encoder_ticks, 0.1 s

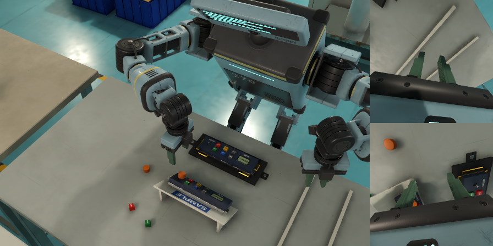R joints 134 22 -91 90 100 -93 -21, 531 -73 70, -1 0 -100, -100 0 1, 66. L joints 148 65 -96 112 -74 102 -103, 453 339 129, -1 0 -100, -49 87 0, 30. Torso joints 315. Base. Camera 1125 365 1042, -55 -38 -75, -54 84 -3
3571,2295,1011,3076,3190,990,1807,66,3733,2788,957,3320,1211,3208,880,30,315,0,0,2048

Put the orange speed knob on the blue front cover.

3567,2331,999,3005,3179,985,1704,66,3731,2788,955,3321,1210,3206,879,30,317,0,0,2048
